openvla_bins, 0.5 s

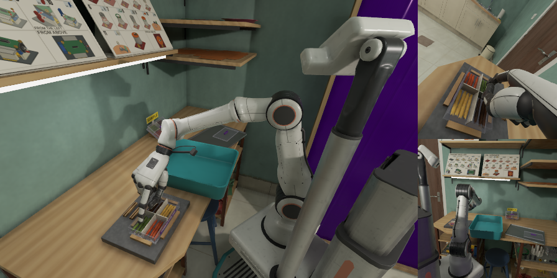R -210 246 768, -8 90 43, -49 34 -80, 0, tips 46 111 134, 41 156 173, 8 57 91, -14 54 84, -31 53 78. Base. Camera 652, 4 -87 -49

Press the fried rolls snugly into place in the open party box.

127 136 133 128 128 128 0 128 128 128 128 128 128 128 128 128 128 128 128 128 128 128 128 128 128
